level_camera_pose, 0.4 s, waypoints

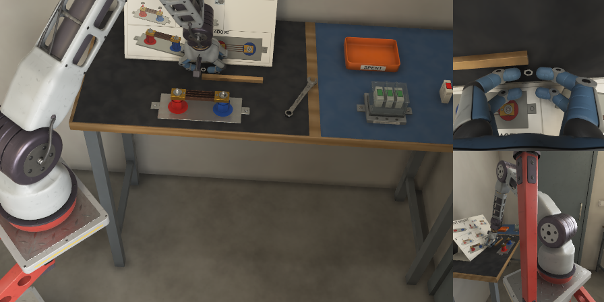R -27 1235 1285, 5 92 38, -99 0 13, 22, tips 18 -19 130, 18 19 130, -18 19 130, -18 -19 130. Base. Camera 2095, 2 78 62, 100 -3 0
R493809571505592538401500513022t500500500i500500500m500500500r500500500 B500500500

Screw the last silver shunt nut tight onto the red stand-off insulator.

R493809571506592539401501513012t500506500i500495500m500495500r500504500
